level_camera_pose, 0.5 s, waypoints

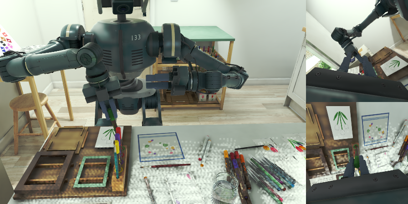R -139 403 655, 20 98 1, 96 -20 19, 15. L -11 304 699, -100 1 -4, -1 83 56, 34. Base. Camera 601, 0 48 88, 100 0 0
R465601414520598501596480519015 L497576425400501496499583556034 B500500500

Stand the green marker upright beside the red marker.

R465603414521598502596479517000 L497576425400501496498583556034
